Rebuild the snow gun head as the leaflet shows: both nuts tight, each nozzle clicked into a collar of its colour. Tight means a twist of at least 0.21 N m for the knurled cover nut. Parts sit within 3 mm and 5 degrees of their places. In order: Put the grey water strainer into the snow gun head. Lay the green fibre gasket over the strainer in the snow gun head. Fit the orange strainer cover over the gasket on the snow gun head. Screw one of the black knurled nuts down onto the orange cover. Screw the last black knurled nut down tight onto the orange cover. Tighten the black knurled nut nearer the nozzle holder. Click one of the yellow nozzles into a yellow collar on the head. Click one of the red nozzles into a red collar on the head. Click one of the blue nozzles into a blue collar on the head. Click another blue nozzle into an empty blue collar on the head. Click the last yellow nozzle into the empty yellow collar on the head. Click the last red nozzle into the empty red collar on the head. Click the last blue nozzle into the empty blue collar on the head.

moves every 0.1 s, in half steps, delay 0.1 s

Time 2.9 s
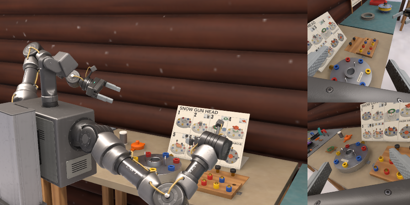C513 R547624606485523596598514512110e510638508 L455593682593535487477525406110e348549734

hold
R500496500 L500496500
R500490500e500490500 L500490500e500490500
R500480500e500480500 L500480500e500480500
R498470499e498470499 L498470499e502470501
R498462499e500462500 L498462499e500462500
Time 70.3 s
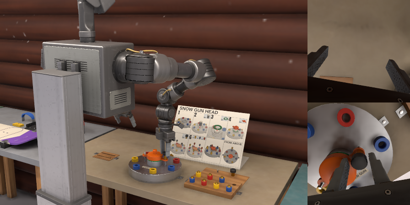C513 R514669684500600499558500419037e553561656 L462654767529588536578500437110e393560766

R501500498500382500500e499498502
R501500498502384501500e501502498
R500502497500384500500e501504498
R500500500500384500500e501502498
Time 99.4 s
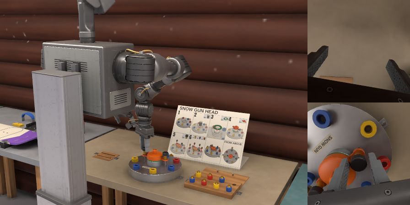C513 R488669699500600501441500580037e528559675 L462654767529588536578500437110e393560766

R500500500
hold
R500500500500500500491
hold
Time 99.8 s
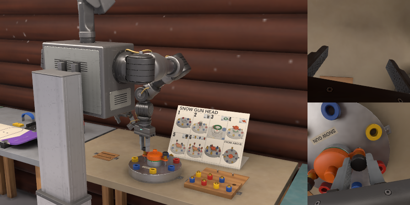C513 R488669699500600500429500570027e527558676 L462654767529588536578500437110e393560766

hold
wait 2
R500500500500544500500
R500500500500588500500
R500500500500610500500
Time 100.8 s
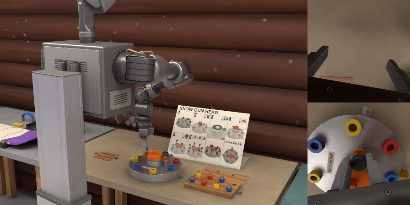C513 R488669699501600500518500598027e531565673 L462654767529588536578500437110e393560766

R500500497500610500500
R500500497500612500500
R500500497500610500500
R498500496500610500500e505524489
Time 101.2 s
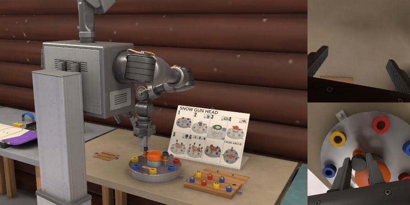C513 R488669700501600500582500557027e533571670 L462654767529588536578500437110e393560766

R498500496500610500500e503508495
R498500496500612500500e501502498
R498500496500610500500e499498502
R496500495500610500500e500502500
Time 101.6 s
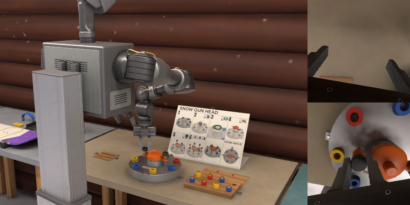C513 R489669700500600500598500482027e533574669 L462654767529588536578500437110e393560766

R496500495500608500500e499498502
R496500495500608500500e500500500
R495500497500610500500e499498502
R495500497500610500500e501502498
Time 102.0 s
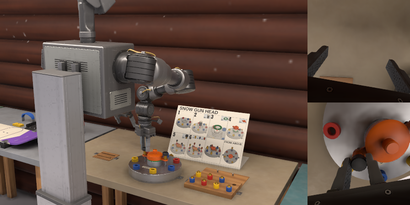C513 R489669700500600500558500418027e534574669 L462654767529588536578500437110e393560766

R495500497500610500500e499498502
R495500497500610500500
R494500498500610500500e501500498
R494500498499610502500e497502500
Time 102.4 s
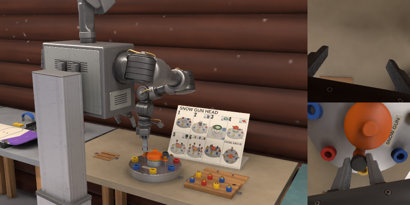C513 R489669699500600500483500401027e534575668 L462654767529588536578500437110e393561766

R494500498500610500500e499494502
R496500499502608501500e501502498
R496500499502610501500e502494501
R496500499502610501500
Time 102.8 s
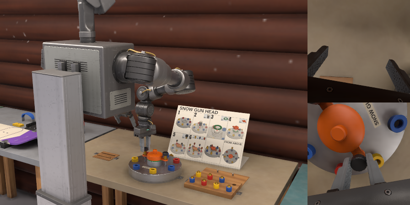C513 R489669699500600500419500442027e534575668 L462654767529588536578500437110e393560766

R496500499500610500500e501510496
R497500500500610500500e498504499
R497500500500602500510
R497500500500564500500
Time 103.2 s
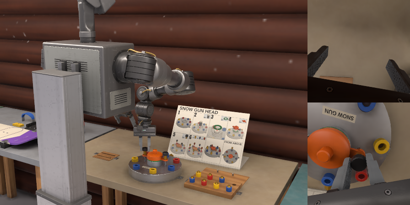C513 R488669699500600500401500516027e534576668 L462654766529588536578500437110e393560766

R497500500502514501500
R500500500500454500500e500482507
R501500498500410500500
R500500500500388500500
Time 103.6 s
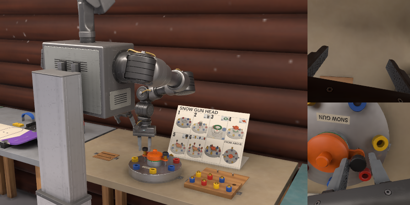C513 R488669699500600500401500513037e534576668 L462654767529588536578500437110e393560766

R500500500500384500500e492468514
R500500500500382500500
R500498500500382500500
R500500500500382500500e491468513
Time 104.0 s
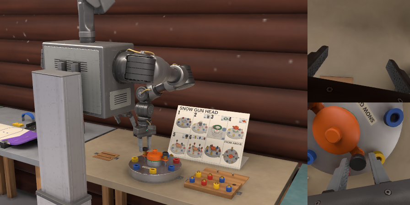C513 R488669699500600500423500436037e532569671 L462654767529588536578500437110e393560766

R500498500500382500500
R501498498500382500500e490480510
R501500498500384500500
R500500500500382500500e500498500
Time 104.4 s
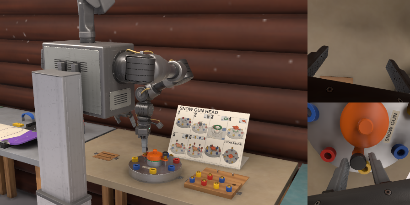C513 R488669699500600500495500400037e530564673 L462654767529588536578500437110e393561766

R500500500500382500500
R500500500500382500500e501504498
R500500500500382500500e501502498
R501500498500382500500e500500500
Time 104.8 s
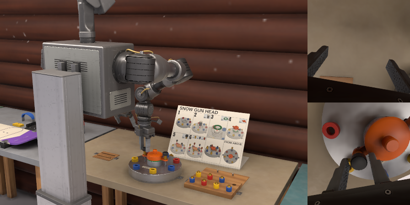C513 R488669699500600500571500429037e530563674 L462654767529588536578500437110e393560766

R501500498500382500500e500500500
R498500499500384500500e500500500
R500500500500384500500e500502500
R500500500500384500500e500502500
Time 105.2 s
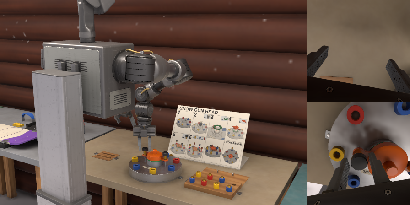C513 R488669699500600500600500505037e530563674 L462654767529588536578500437110e393561766

R500498500500384500500e500500500
R500500500500382500500e500500500
R500500500500380500500e500498500
R500500500500384500500e500502500
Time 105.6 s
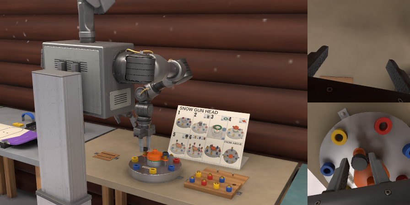C513 R488669699501600500564499577037e530563674 L462654767529588536578500437110e393560766

R500498500500384500500e504502498
R500500500499382502500e504498498
R500500500500382500500
R500500500500384500500
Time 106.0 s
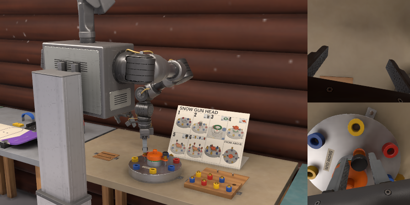C513 R488669699500600500487500599037e530563674 L462654767529588536578500437110e393561766

R500500497500390500483
R500498500500426500500
R500500500500466500500
hold
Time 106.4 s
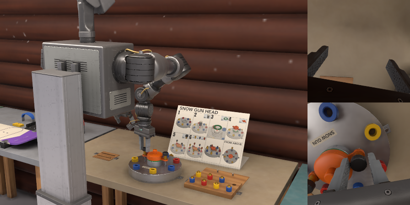C513 R488669699500600500430500572029e527558676 L462654767529588536578500437110e393561766

R500500500
hold
R500500500500500500491
hold
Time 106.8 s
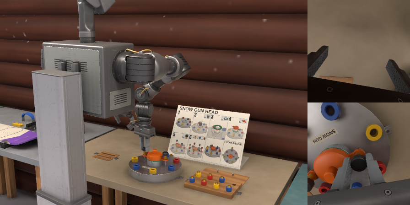C513 R488669699500600500429500571027e527558676 L462654767529588536578500437110e393561766

hold
hold
R500500500500544500500
R500500500500588500500
R500500500500610500500
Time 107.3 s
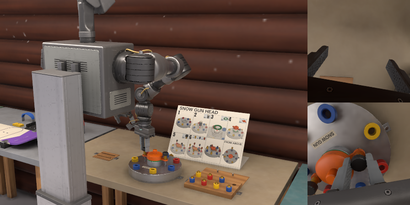C513 R488669699500600500444500583027e527558676 L462654767529588536578500437110e393561766

R500500500500610500500
R500500500500610500500
R501500498500612500500
R501500498500612500500
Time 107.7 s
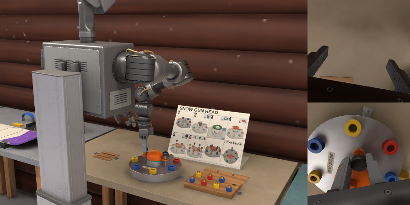C513 R488669699501600500518500598027e530565673 L462654767529588536578500437110e393560766

R500500497500610500500
R500500497500610500500
R501500496500612500500
R499500494500610500500
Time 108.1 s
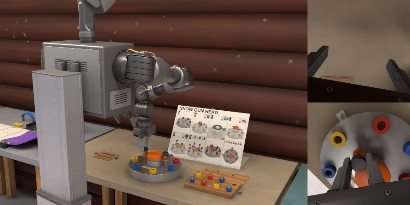C513 R488669700500600500582500557027e533571670 L462654767529588536578500437110e393560766

R499500494500610500500e502508497
R499500494500608500500
R497500493500610500500e498496503
R496500495500610500500
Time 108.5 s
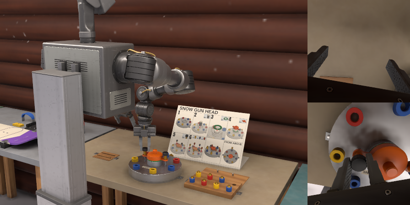C513 R489669700500600500598500483027e533575669 L462654767529588536578500437110e393561766

R496500495500612500500e498494503
R496500495500612500500
R496500495500610500500e498494503
R495500497499608502500
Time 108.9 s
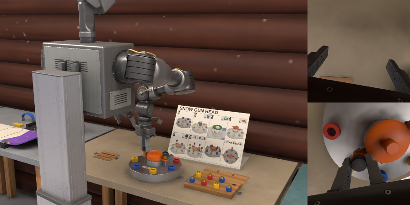C513 R489669700500600500557500418027e534575668 L462654767529588536578500437110e393561766

R493500495499610502500e499500502
R495500497500610500500e500502500
R494500498500608500500e499496502
R494500498500610500500e501500498
